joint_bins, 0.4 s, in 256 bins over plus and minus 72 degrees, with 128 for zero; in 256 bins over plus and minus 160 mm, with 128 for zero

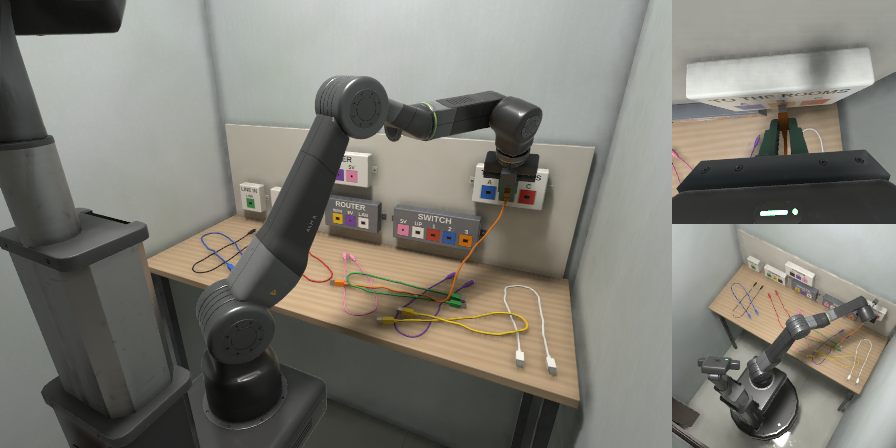R joints 33 42 45 16 70 -37, 644 -390 241, 47 0 -88, 1 -100 1, 13. Torso joints 371. Base. Camera -345 -433 555, 81 43 -39, 46 -89 -2

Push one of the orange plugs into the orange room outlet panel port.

127 130 125 128 129 129 0 128 128 128 128
